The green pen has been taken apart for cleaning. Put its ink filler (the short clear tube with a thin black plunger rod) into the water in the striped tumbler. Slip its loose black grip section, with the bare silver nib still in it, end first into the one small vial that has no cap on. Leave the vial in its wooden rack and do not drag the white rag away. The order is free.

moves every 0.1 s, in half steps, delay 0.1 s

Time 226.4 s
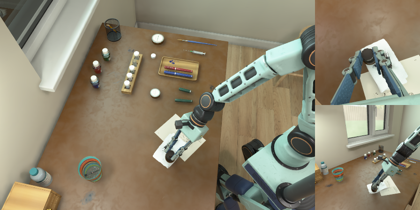C559 R518744339456582464437500578027e605618364

hold
R500502500500500500515
hold
hold
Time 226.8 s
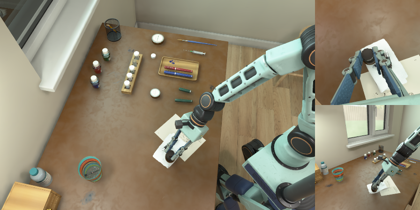C559 R518744339456582464437500578033e605619364

hold
hold
hold
hold
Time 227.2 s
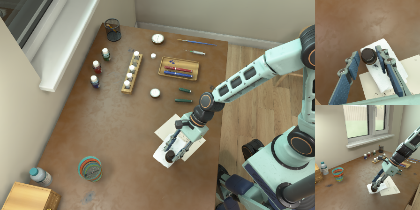C559 R518745339456582464437500578042e605619364

hold
hold
hold
hold
